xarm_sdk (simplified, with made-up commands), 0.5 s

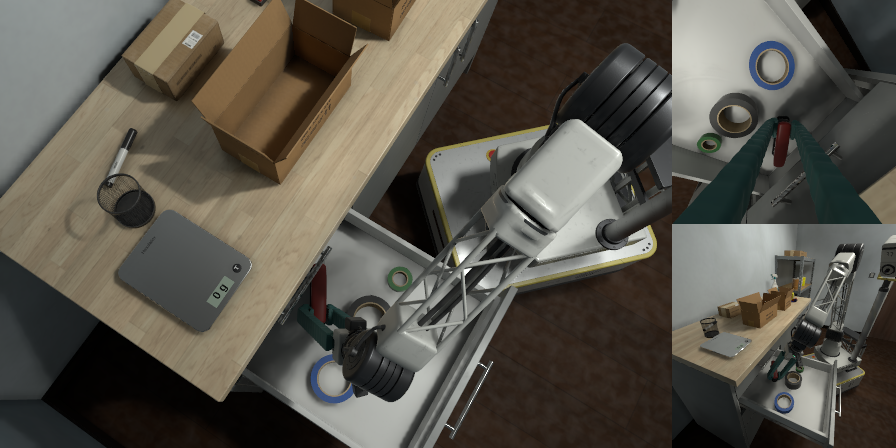R 786 267 84, 19 -37 -91, 95 -17 26, 32. Camera 790 447 1377, -7 -29 -96, -98 22 0
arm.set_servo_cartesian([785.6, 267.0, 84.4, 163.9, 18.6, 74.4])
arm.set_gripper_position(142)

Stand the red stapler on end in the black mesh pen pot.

arm.set_servo_cartesian([766.6, 327.8, 201.3, 158.2, 9.2, 51.3])
arm.set_gripper_position(1)
